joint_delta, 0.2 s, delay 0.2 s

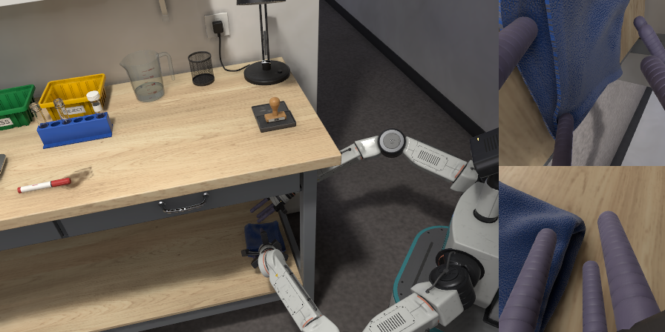R joints 106 5 48 62 9 -13 57, 847 140 313, 52 69 -50, 65 6 76, 44. L joints 64 62 113 94 -66 -44 -105, 747 239 289, 56 -62 -56, 42 -36 83, 101. Torso joints 48. Camera 97 1112 1605, 48 -61 -64, -83 -56 -9

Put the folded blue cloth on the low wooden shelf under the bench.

R453586592562528555486506 L500499499499500499501501
